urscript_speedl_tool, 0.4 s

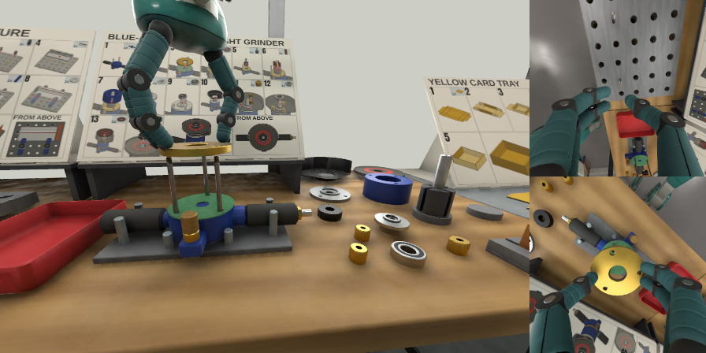R -80 10 228, 0 100 -1, -70 -1 -71, 59, tips 0 -37 145, 12 39 147, -12 39 147. L -479 -47 132, 0 100 0, 7 0 100, 19, tips 0 19 145, 12 -18 146, -12 -18 147. Base. Head -6 16. Camera 148, 0 27 96, 100 0 0

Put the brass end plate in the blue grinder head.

speedl(in_tool([0.001, 0.000, 0.014, 0.00, -0.01, 0.03]), a=5) # right
rq_move(166) # right
set_thumb([0.000, 0.000, 0.000]) # right
set_index([0.000, 0.000, 0.000]) # right
set_middle([0.000, 0.000, 0.000]) # right
speedl(in_tool([0.000, 0.000, 0.000, 0.00, 0.00, 0.00]), a=5) # left
rq_move(216) # left
set_thumb([0.000, 0.000, 0.000]) # left
set_index([0.000, 0.000, 0.000]) # left
set_middle([0.000, 0.000, 0.000]) # left
set_base([0.000, 0.000, 0.000])
set_head([0.00, 0.00])
